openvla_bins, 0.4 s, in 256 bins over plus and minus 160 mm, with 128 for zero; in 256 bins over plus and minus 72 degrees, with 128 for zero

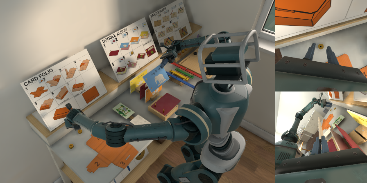R 152 -160 1521, -54 73 -43, -53 11 84, 5. L -343 193 1355, -16 34 93, 95 -22 24, 38. Base. Camera 1156, 1 -72 -69

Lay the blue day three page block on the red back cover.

150 166 129 105 151 106 0 128 128 128 128 128 128 88 128 128 128
